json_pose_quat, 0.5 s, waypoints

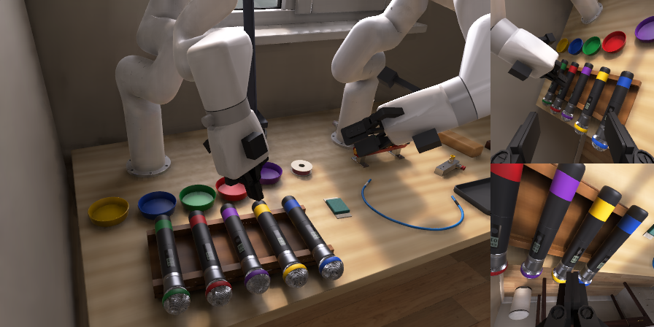R 464 -155 168, 16 28 -95, -44 88 18, 0. L 518 21 277, -41 -72 -55, -40 69 -61, 72. Camera 1023 -362 585, -81 27 -52, 30 95 4
{"right": {"position": [0.464, -0.155, 0.168], "rotation": [0.111, -0.212, 0.963, 0.119], "gripper": 0.000}, "left": {"position": [0.518, 0.021, 0.277], "rotation": [0.281, 0.105, -0.875, 0.380], "gripper": 0.072}}

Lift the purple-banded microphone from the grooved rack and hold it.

{"right": {"position": [0.468, -0.172, 0.135], "rotation": [0.083, -0.097, 0.990, 0.064], "gripper": 0.040}, "left": {"position": [0.521, 0.011, 0.270], "rotation": [0.301, 0.132, -0.861, 0.388]}}
